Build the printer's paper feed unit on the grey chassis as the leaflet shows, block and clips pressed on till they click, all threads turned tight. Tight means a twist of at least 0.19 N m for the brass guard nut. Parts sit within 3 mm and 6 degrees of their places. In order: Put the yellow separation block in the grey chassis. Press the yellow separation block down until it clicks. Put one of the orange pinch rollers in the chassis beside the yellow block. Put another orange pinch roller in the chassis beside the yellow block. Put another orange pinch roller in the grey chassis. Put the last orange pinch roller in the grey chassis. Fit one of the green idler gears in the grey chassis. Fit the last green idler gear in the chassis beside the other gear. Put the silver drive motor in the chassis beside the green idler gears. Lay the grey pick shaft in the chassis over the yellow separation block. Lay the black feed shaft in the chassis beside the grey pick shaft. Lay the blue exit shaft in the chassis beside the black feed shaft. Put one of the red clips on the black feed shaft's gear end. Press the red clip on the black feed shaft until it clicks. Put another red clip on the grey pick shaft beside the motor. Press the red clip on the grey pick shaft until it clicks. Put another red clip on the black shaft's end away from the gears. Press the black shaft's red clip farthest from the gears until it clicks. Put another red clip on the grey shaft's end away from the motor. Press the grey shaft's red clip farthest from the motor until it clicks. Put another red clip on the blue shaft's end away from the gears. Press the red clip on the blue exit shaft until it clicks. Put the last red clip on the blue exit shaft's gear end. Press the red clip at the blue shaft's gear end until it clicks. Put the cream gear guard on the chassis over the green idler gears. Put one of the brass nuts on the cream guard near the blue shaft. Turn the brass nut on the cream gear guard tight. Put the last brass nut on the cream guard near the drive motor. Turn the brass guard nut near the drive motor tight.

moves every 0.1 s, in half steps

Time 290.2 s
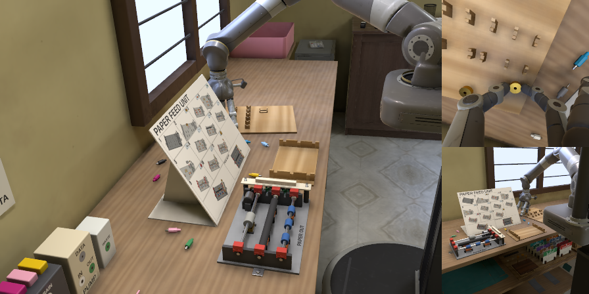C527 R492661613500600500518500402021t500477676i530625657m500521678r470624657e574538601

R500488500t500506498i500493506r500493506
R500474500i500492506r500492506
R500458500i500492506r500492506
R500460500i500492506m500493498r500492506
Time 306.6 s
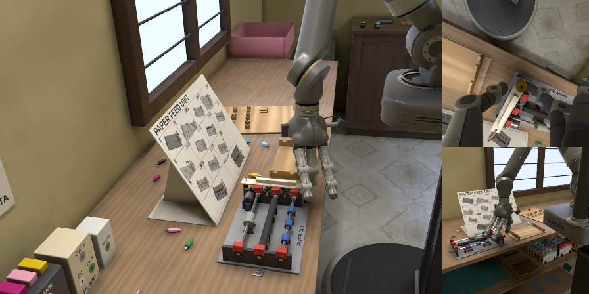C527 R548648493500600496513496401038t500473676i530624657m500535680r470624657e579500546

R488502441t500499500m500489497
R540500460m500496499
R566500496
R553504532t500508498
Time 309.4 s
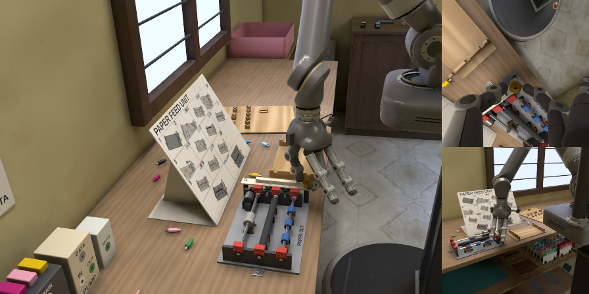C527 R549649490502600497554496416030t500473676i530624657m500526678r470624657e575503547

hold
Rm500494500
Rt500501500m500498500
R500500500t500507498i500499501m500488496r500499501
Rt500516494i500496504m500475489r500496504
Rt500526488i500492507m500462479r500492506
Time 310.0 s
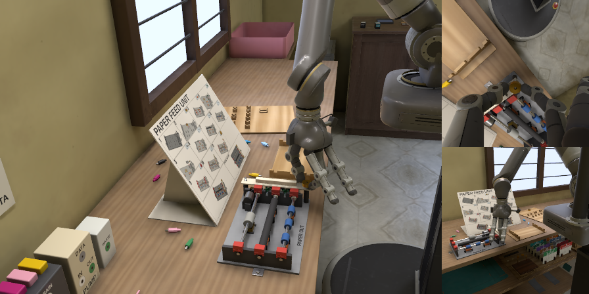C527 R549649490502600497554497416022t500475676i530623658m500520678r470623658e576503547

Rt500528487i500491508m500459477r500491507
R498500500500504502500t500528487i500492506r500492506
R498500500498510502500i500492506r500492506
R498502502498526500500i500492505r500492505
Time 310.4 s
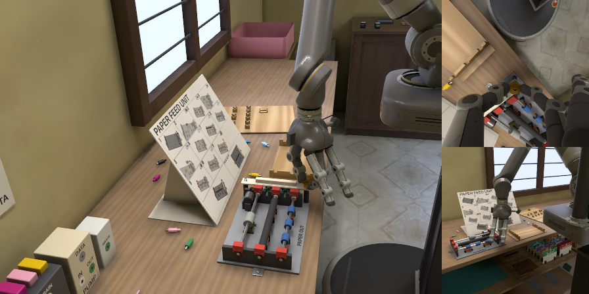C527 R549649490501600497550497414018t500477675i530613666m500519677r470613666e576503547

R498502502498544500500i500492505r500492505
R498500500500554500500i500494504r500492505
R494500499500556500500i500493504r500492505e509492485
R490500500500542502500t500525489r500492504
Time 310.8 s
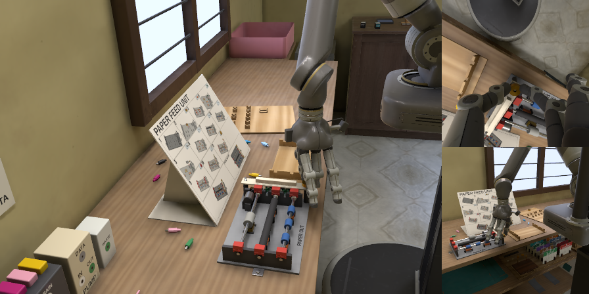C527 R550649490501600496515496401017t500479674i530605672m500519677r470604672e578501544

R490500500500520502500
Ri500497501r500496502
Rt500525489i500497501r500496502
Ri500497501
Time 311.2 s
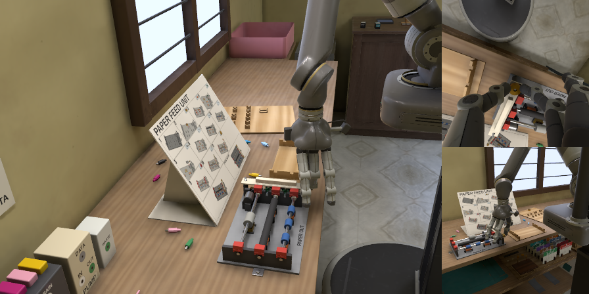C527 R550649490500600496507496400017t500479675i530600674m500519677r470598675e578500543

R494500501500512500500i500496502
R494500501500530500500
R494500501500540502500
R496500501500540502500
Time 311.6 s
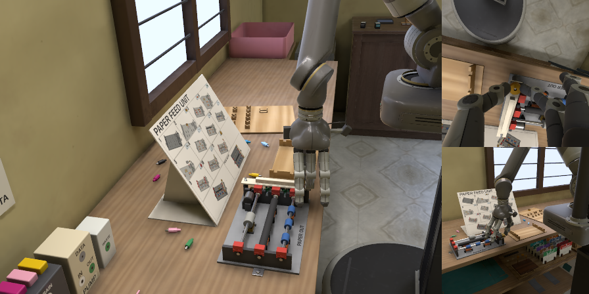C527 R549649490500600496489496401017t500479675i530596676m500519677r470595676e580499541

R496500501500530500500
hold
R496500501500506500500
hold
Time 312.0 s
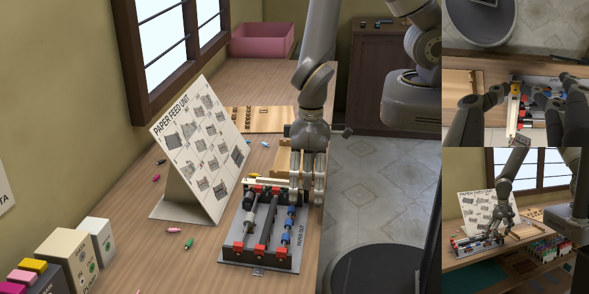C527 R549649490499600496477496403017t500479675i530596676m500519677r470595676e580499540

hold
R496500501500514500500
R496500501500524500500
hold
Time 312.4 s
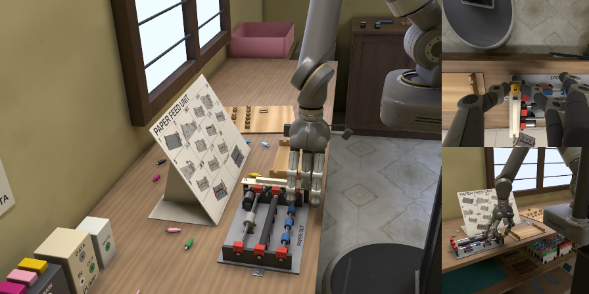C527 R549649490499600496468496405017t500478675i530596676m500519677r470595676e581499539

hold
R498500502500504500500
hold
Rt500519492i500499500m500469485
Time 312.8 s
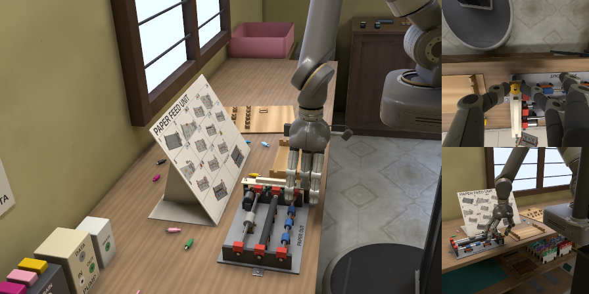C527 R549649490499600496467496406017t500478675i530595676m500519677r470595676e581498539

Rt500507498m500489496
Rt500499500i500501500m500501500
Rt500498500i500501500m500502500
R498502502t500497500m500502500
hold
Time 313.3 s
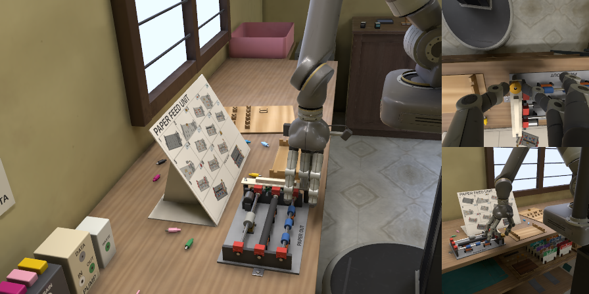C527 R549649490499600496466496406023t500476675i530596676m500522678r470595676e581498539

Rt500498500
Rt500499500
R500496500
R500480500t500501500
R501462506
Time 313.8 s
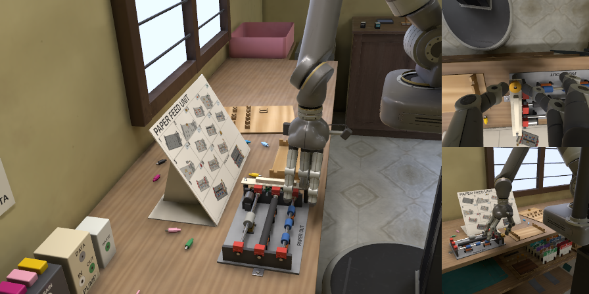C527 R549648490499600496466496406025t500474675i530596676m500523678r470595676e582498539

R497452530t500499500i500509495m500502500r500510495
R490452557i500516491r500517491
R484468580500500500500i500517490r500523486
R483486594t500498500i500516489m500502500r500519487
